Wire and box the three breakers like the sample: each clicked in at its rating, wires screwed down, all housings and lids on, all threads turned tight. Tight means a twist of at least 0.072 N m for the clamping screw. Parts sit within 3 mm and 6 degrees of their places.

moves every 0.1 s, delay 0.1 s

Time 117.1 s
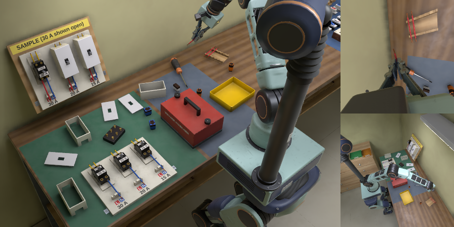C545 R534742620466591526572542445003e569638525

hold
hold
hold
R497497494500499499500
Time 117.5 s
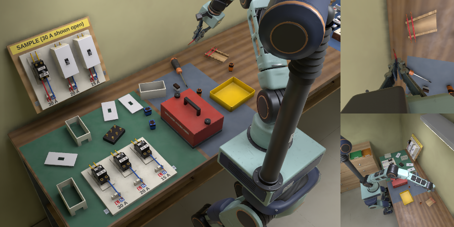C545 R534742620466590526572543445003e570638525

R494494485499497499500
R488488473498495497500
R484484461497492496500
R478483450496490494500
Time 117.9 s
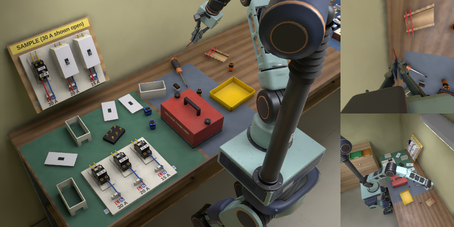C545 R531738612467592522576540449003e569634521

R476485443495489493500
R474489440495489493500
R473494438496488493500
R473498437496488492500
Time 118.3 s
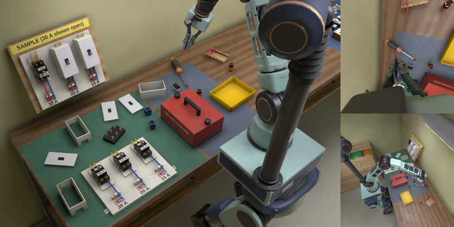C545 R519733584474596512588528462003e562620504

R473500436496487492500
R474501438497488492500
R474501438497488492500
R473501437497488492500
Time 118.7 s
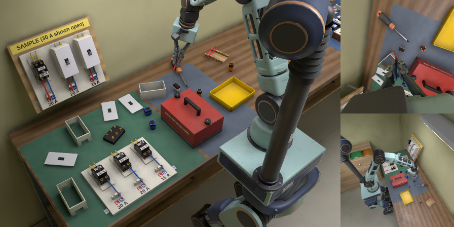C545 R507733556485599504596516478003e557615491

R473501437497488492500
R473500437498488492500
R473500438499488492500
R473500437499487492500
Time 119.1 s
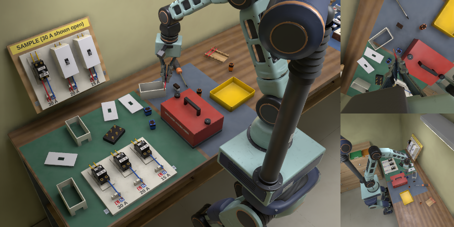C545 R496733529496600501600504496003e552612480

R473501437499488492500
R473500438500488492500
R473500439500488492500
R473499438501488492500
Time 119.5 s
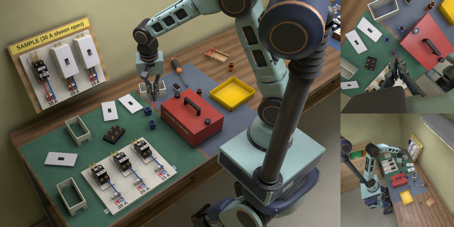C545 R484733501509600501599491514003e544613472

R474499439501488492500
R473499438502488493500
R473500438502488493500
R473500438502488493500
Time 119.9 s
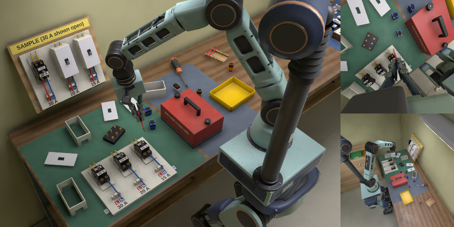C545 R473732474520598507593479531003e533618462

R473501439502488493500
R473503439503488493500
R474507440503488493500
R475514441503489494500
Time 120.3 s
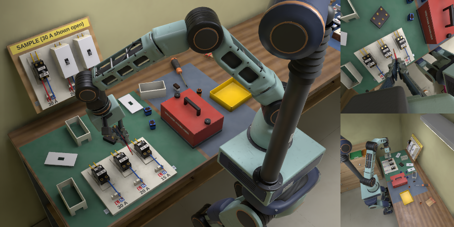C545 R461734448529594516582467546003e519630450

R476520445503490495500
R480526454503491496500
R484530464502493497500
R490533479501495498500
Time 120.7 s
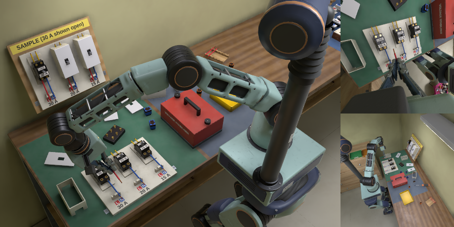C545 R452744427533591525573459554003e507650437

R495535490
R498533497
R499528499500500501500
R500521500
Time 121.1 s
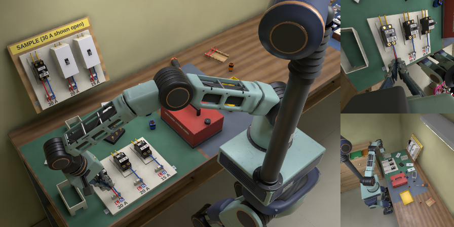C545 R451758424533591526571458556003e503660434

R500513500
R500505501
hold
hold
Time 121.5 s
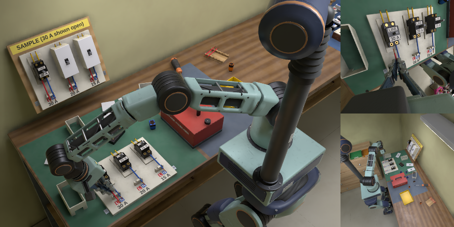C545 R451762425533591526572458556003e503661434

R500500500
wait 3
R500503500
R499506501
R499510502
R499510502
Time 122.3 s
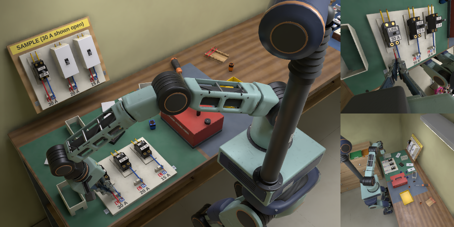C545 R451763425533591526572458556003e502663434

R499508503
R497504503
R497501503
R498500503
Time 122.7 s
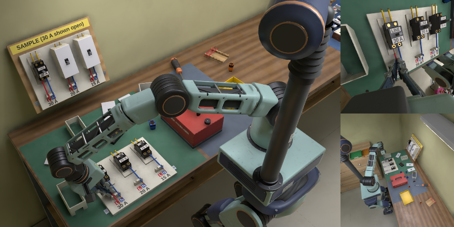C545 R450766426533591526572458556003e502665434

hold
hold
hold
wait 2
R499500501
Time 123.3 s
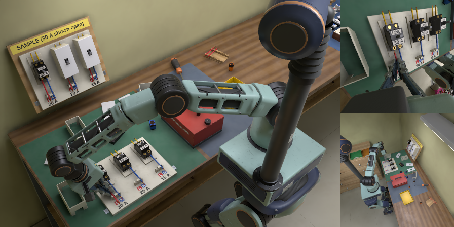C545 R450766426533591526572458556003e502665434

R498500502
R497500504
R496500505
R497500504
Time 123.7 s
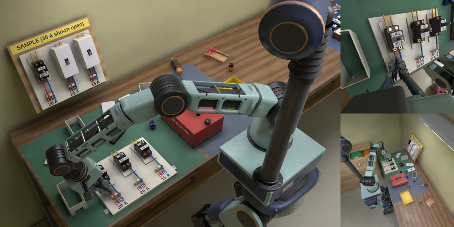C545 R448766428533591526572458556003e501666435

R498501502
hold
hold
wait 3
R499500501500500500510
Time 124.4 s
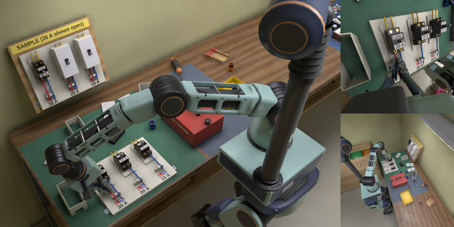C545 R448767428533591526572458556003e501666435

R499500501500500500507
hold
hold
hold
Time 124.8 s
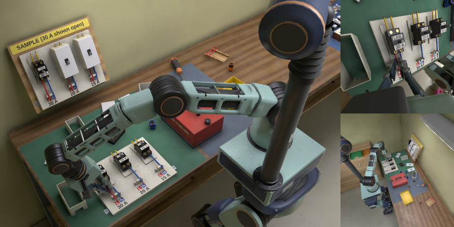C545 R448766429533591526572458556013e501666435

hold
R499497499
R498493498
R497482496
R496472496
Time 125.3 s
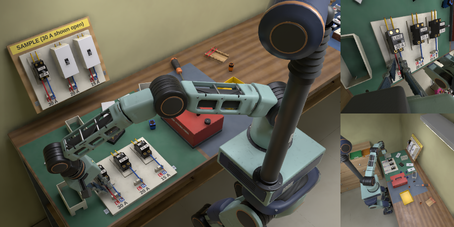C545 R447763428533591526572458556013e501665435

R497460499500501500500
R501453505499502501500
R509453517498503502500
R517458530498505502500
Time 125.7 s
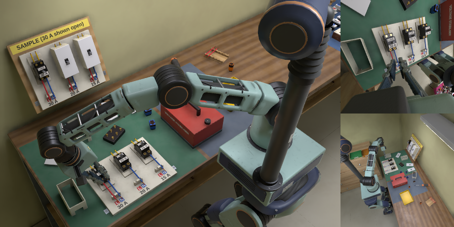C545 R447746429532592524573460555013e504658436

R524467545497508504500
R530475555497511505500
R534484560496512505500
R535491562496512506500
